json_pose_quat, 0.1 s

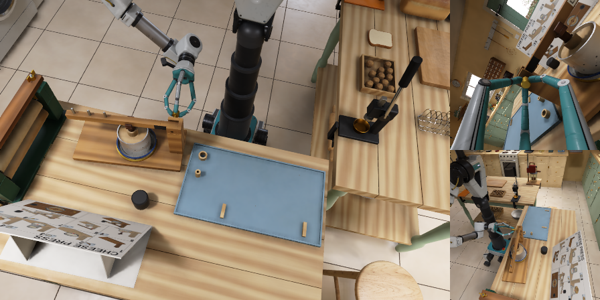R 355 -169 175, 99 16 -4, -4 -1 -100, 15, tips 0 -12 199, 13 8 199, -12 8 199. Base. Camera 934 81 1079, -48 -6 -88, -26 96 8
{"arm": {"position": [0.355, -0.169, 0.175], "rotation": [0.527, -0.552, 0.464, -0.450], "gripper": 0.015, "thumb": [0.000, -0.012, 0.199], "index": [0.013, 0.008, 0.199], "middle": [-0.012, 0.008, 0.199]}, "base": [0.000, 0.000, 0.000]}

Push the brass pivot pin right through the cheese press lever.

{"arm": {"position": [0.365, -0.168, 0.175], "gripper": 0.028, "thumb": [0.000, 0.008, 0.191], "index": [-0.024, -0.009, 0.180], "middle": [0.025, -0.010, 0.179]}}
